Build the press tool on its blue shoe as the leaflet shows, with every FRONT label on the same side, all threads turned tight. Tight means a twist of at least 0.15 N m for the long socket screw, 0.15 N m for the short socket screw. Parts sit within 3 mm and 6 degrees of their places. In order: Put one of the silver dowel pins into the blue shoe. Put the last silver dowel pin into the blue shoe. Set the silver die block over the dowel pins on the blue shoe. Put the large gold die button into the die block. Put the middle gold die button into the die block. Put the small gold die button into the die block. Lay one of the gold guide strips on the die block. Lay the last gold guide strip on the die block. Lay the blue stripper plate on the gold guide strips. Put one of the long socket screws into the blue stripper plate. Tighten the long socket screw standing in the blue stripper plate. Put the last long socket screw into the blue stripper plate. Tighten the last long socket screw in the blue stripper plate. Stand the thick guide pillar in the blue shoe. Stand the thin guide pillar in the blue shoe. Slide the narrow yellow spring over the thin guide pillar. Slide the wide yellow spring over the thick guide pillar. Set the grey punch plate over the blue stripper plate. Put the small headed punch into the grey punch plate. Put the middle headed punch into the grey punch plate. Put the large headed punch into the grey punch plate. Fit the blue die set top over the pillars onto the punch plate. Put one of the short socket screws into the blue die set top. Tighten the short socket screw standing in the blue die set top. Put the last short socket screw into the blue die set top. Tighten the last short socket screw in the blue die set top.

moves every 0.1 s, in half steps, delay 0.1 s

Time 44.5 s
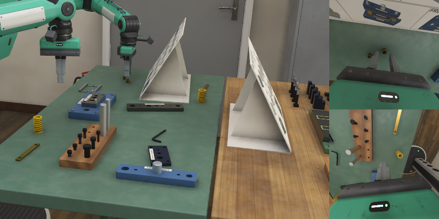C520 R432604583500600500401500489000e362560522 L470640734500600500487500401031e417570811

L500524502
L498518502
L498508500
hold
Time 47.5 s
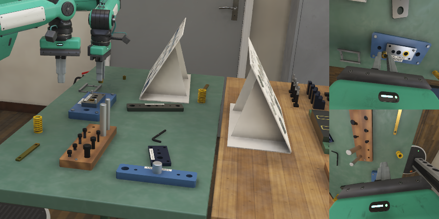C520 R432604583500600500401500489000e362560522 L448624657500600501485501401016e445562748

L486538456
L494542482
L496530496
L498516502
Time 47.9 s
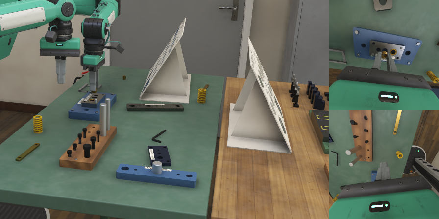C520 R432604583500600500401500489000e363560522 L446631649500600500485500401016e446567742

hold
hold
hold
hold
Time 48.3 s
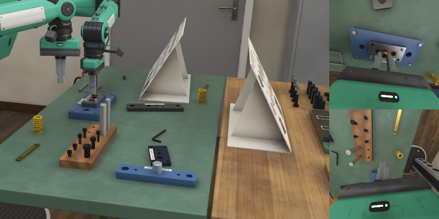C520 R432604583500600500401500489000e362560522 L446632649500600500485500401016e446567742

hold
hold
L498498504
hold
L498498504
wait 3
L500506500500502498500
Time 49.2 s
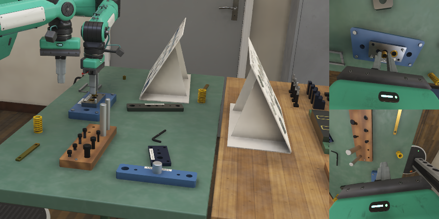C520 R432604583500600500401500489000e362560522 L446632649500600500485500401016e446567742

L500512500
L500516500
L500516502498500500500
hold
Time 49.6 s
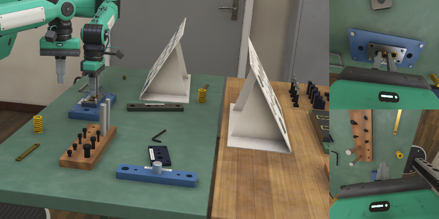C520 R432604583500600500401500489000e362560522 L446636648501600500484500401016e446569742

hold
hold
L498498502
hold
hold
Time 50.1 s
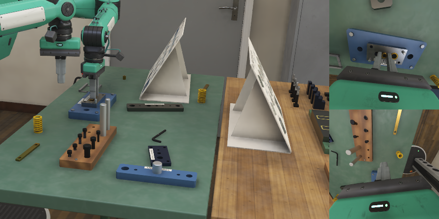C520 R432604583500600500401500489000e363560522 L446636648501600499484500401016e446570742

L498498502500500500510
hold
hold
hold
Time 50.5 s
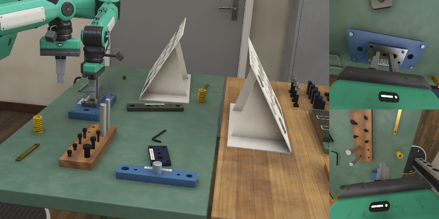C520 R432604583500600500401500489000e363560522 L446636648501600500484500401026e446570742

L498494502
L498488502
L498486502500500500473
hold
hold
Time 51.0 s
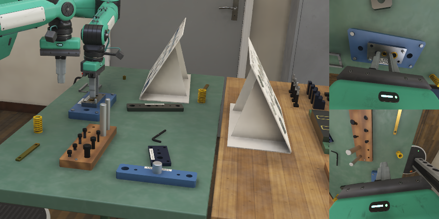C520 R432604583500600500401500489000e362560522 L446634648501600500484500401003e446569742

L500498504
L500500504
L498506502
L498510502
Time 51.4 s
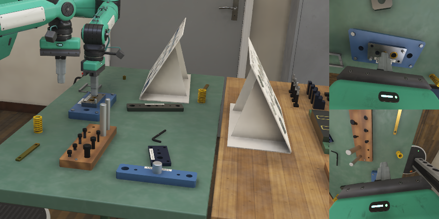C520 R432604583500600500401500489000e362560522 L446635649501600500484500401000e446569742

L498510502
L498506502
L498502502
hold
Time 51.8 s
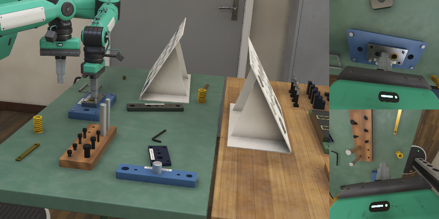C520 R432604583500600500401500489000e362560522 L446636649501600500484500401000e446570742

hold
L498484502
L500464508
L504448530500502500500
L507446556500504500527
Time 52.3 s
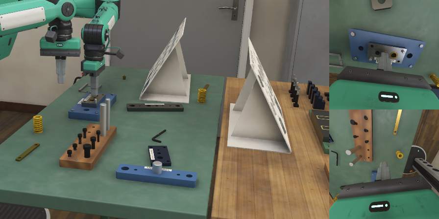C520 R432605583500600500401500489000e363560522 L446632649501600500484500401000e446567745

L511462582500506500500e493474580
L517484600500506500500
L519496606500506500500
L519498606500506500500
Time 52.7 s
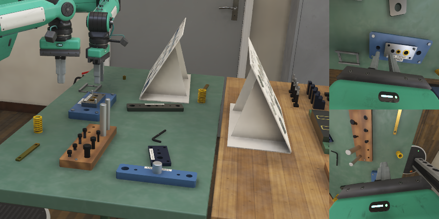C520 R432604583500600500401500489000e363561522 L450626667501600499480500402027e443564764

L517500606502508500500
L517498606502508500500e467496594
L517498606500506500500e461496594
L517498606500506500500e457496588
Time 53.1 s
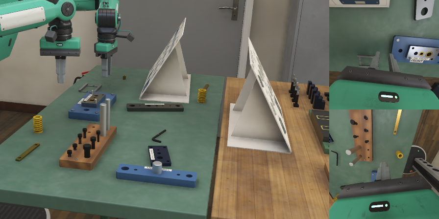C520 R432604583500600500401500489000e362560522 L454625689501600500475500403027e436563785

L517500606502508500500
L519498606502508500500
L519496606500506500500
L517498606500506500500e443500573
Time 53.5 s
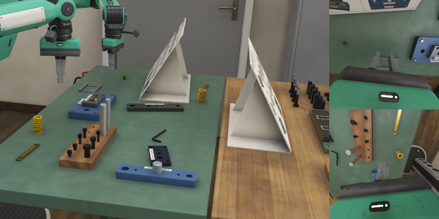C520 R432604583500600500401500489000e362561522 L458626712501600500470500405027e424564803

L517498606500506500500e443496565
L519500604502506500500
L519504602502506500500
L517512596502506500500
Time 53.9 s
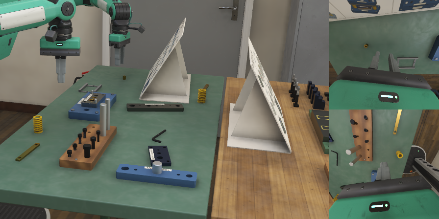C520 R432604583500600500401500489000e362560522 L462626734501600500465500406027e412564816

L511532570500506500500
L506548542
L502546518
L500532504
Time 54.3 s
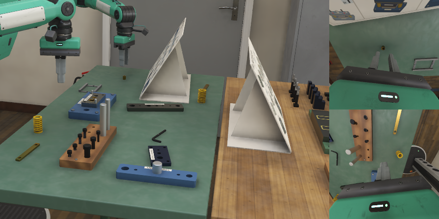C520 R432604583500600500401500489000e362560522 L465633747500600500462500407027e406568821

L498516500
L498504500
hold
hold
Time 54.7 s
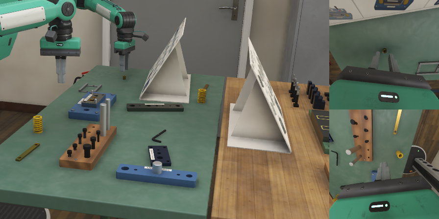C520 R432604583500600500401500489000e362560522 L465637748501600500462500407027e407569820

hold
hold
hold
L498498498
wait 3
L498516498e508496494
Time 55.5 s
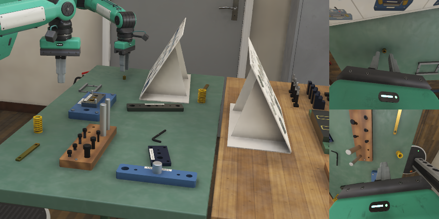C520 R432604583500600500401500489000e362560522 L465637747501600500462500407027e407569820

L498532496e508504494
L498534496
L498528500
L498516500
